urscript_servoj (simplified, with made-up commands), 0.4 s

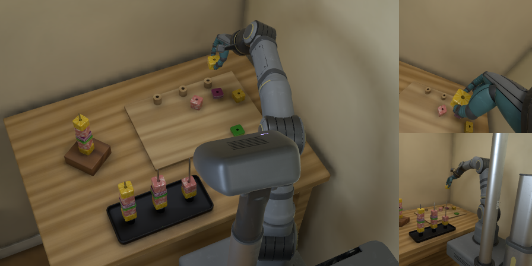R joints 26 15 6 83 28 49 -13, 567 -93 240, 8 36 -93, 98 -22 0, 17, tips 13 19 104, 12 59 105, 6 38 53. Torso joints 455. Base. Camera -440 434 1368, 56 -27 -79, -41 -91 2
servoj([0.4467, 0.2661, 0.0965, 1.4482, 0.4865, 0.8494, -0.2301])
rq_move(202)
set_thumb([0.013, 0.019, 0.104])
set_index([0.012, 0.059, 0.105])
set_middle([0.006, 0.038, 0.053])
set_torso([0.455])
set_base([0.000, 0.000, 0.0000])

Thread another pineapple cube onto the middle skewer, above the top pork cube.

servoj([0.5317, 0.1769, 0.2201, 1.5770, 0.6966, 1.1576, -0.7902])
rq_move(250)
set_thumb([0.013, 0.026, 0.103])
set_index([0.013, 0.051, 0.104])
set_middle([0.006, 0.037, 0.053])
